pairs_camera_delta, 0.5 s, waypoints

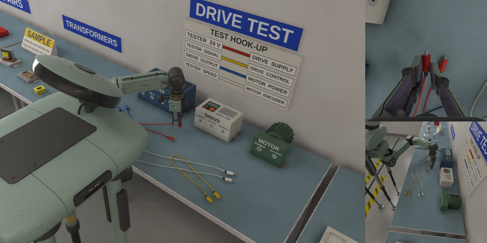R -28 8 1614, 0 80 60, -17 59 -79, 12. Base. Camera 1053, 5 -80 -60

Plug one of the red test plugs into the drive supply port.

position x=+47 y=+3 z=-1 rotation rx=+2.5 ry=-33.8 rz=-26.0 grip=-12 | base forward=+0 left=+0 turn_left=+0.0
